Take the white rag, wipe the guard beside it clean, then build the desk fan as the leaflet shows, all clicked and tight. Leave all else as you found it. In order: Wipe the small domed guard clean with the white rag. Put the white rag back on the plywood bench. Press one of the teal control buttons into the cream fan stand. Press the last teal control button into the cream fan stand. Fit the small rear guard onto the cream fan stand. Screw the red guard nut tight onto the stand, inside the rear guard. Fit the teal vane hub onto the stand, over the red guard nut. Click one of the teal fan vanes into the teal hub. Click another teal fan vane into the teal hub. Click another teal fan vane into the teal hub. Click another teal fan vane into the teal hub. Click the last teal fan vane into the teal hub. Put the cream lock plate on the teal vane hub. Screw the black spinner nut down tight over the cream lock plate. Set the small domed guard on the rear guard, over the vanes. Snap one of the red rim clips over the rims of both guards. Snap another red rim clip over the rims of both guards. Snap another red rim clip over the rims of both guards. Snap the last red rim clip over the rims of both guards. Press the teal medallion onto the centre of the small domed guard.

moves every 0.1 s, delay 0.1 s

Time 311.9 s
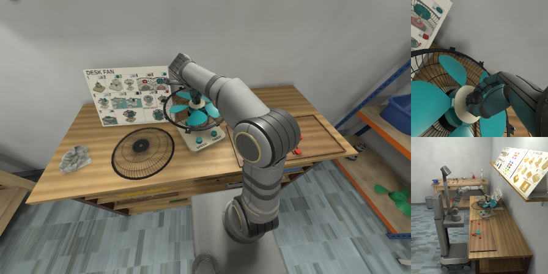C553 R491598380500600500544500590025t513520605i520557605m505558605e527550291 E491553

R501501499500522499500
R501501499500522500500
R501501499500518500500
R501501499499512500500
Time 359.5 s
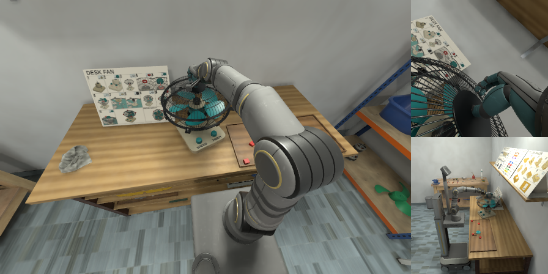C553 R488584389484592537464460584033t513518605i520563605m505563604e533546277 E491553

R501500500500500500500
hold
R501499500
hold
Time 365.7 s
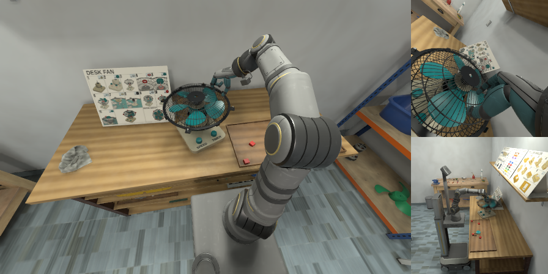C553 R517586376488599505410487541019t513517604i513560605m505537562e542549288 E491553

R531506486499478497500
R531506486498478498500
R531507486499478497500
R531509487499479497500
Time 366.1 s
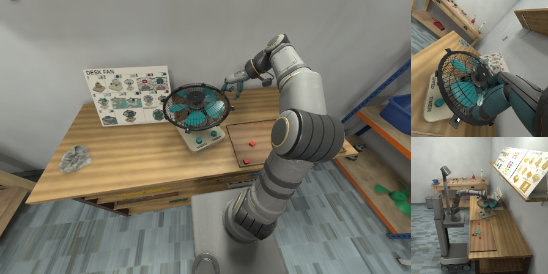C553 R529588370491600502401490514022t513515605i513563605m505537563e547551293 E491553

R530511486500479497500
R530514486499478498500
R530520486500478497500
R530529486500478497500
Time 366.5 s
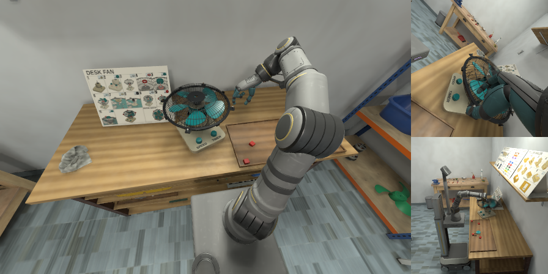C553 R540592365494600500401494487022t513515605i513563605m505537563e551553296 E491553

R529539486500480497500
R526548487500481498500
R524554489500483498500
R523557490501484498500
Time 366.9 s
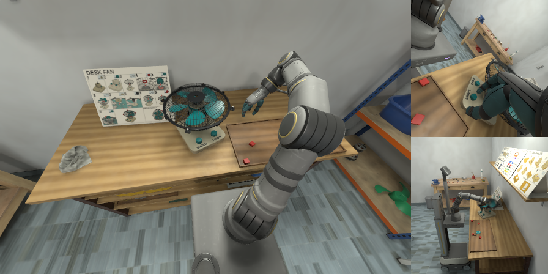C553 R549605360496600499406496465022t513515605i513563605m505537563e554555298 E491553

R522558489501484498500
R522558489501484498500
R518549491501486498500
R513534494501490498500
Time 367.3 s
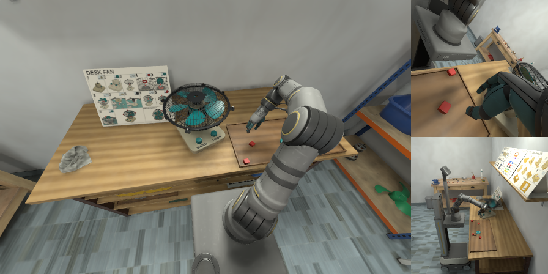C553 R558628356498600500417498445022t513515605i513563605m505537563e559559302 E491553

R508519496
R504509498500498499500
hold
hold
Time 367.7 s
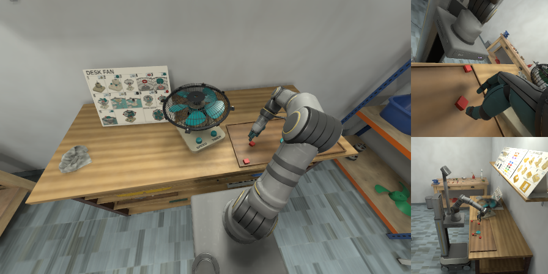C553 R561636354500600500420500439022t513515605i513563605m505537563e560561303 E491553

hold
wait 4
R499500500
hold
hold
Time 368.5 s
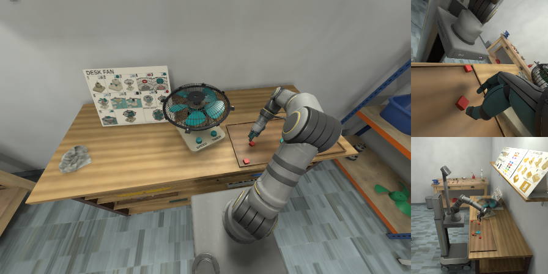C553 R561636354500600500420500439022t513515605i513563605m505537563e560560303 E491553

hold
R502510499500499500500
R504519498500498500500
R504524498
R502521499
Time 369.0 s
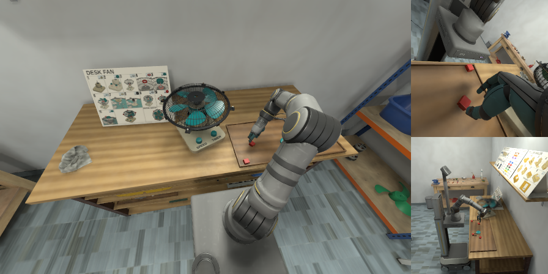C553 R561640354500600500421500438022t513515605i513563605m505537563e561562304 E491553

R500516500
R499511500
R500506500
R500502500
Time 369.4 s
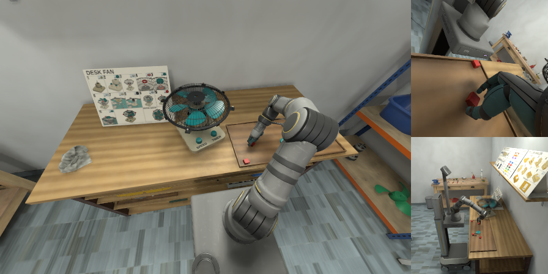C553 R562645354500600500421500438022t513515605i513563605m505537563e562563306 E491553

hold
Rt500504500i500498500
Rt500506500i500495500
hold
Rt500505500i500495500
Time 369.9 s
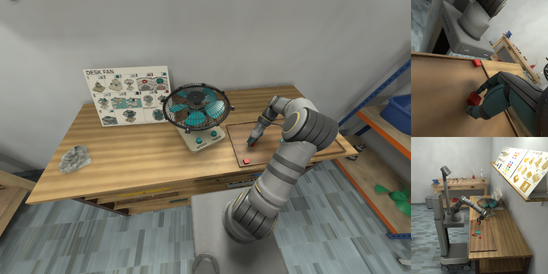C553 R562646354500600500421500438017t513519605i513560605m505537563e562563306 E491553

Rt500504500i500495500
Rt500504500i500495500
Rt500504500i500495500
Rt499500500i500499500
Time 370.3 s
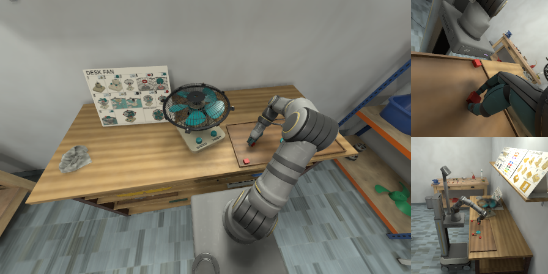C553 R562646354500600500421500438010t513523605i513555606m505537563e562563306 E491553

Rt500505499i501495499m500500499
Rt500509497i501491497m500500497
Rt501512496i501488496
Rm500500497
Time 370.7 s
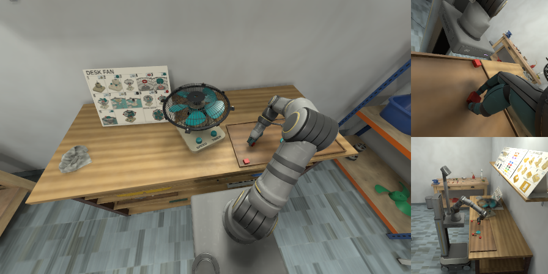C553 R562646354500600500421500438009t513524604i513554605m505537560e562563306 E491553

Rt501513497i502488497m500500497
hold
Rm500500497
Ri502488496
R500497501
